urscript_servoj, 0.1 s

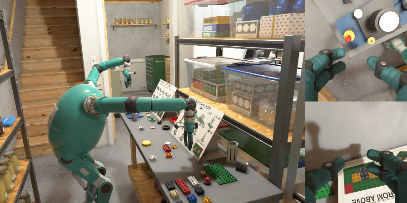R joints 103 94 -86 50 108 -88 -92, 494 -652 83, -1 0 -100, 32 95 0, 32, tips 0 -25 145, 12 24 147, -12 24 146. L joints 140 96 -89 105 -65 105 -86, 441 347 242, -1 0 -100, -58 -81 0, 31, tips 0 25 145, 12 -23 147, -12 -23 147. Torso joints 384. Base. Camera -113 -1692 683, 35 90 -27, 93 -37 -3
servoj([1.7942, 1.6368, -1.4955, 0.8726, 1.8770, -1.5335, -1.6047]) # right
rq_move(190) # right
set_thumb([0.000, -0.025, 0.145]) # right
set_index([0.012, 0.024, 0.147]) # right
set_middle([-0.012, 0.024, 0.146]) # right
servoj([2.4452, 1.6814, -1.5450, 1.8295, -1.1378, 1.8240, -1.4979]) # left
rq_move(192) # left
set_thumb([0.000, 0.025, 0.145]) # left
set_index([0.012, -0.023, 0.147]) # left
set_middle([-0.012, -0.023, 0.147]) # left
set_torso([0.384])
set_base([0.000, 0.000, 0.0000])

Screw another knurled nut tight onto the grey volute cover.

servoj([1.7947, 1.6382, -1.4955, 0.8754, 1.8765, -1.5337, -1.6033]) # right
servoj([2.4455, 1.6831, -1.5446, 1.8309, -1.1376, 1.8240, -1.4980]) # left
rq_move(191) # left
set_thumb([0.000, 0.024, 0.145]) # left
set_index([0.012, -0.024, 0.147]) # left
set_middle([-0.012, -0.024, 0.147]) # left
set_base([0.015, -0.032, -0.0211])
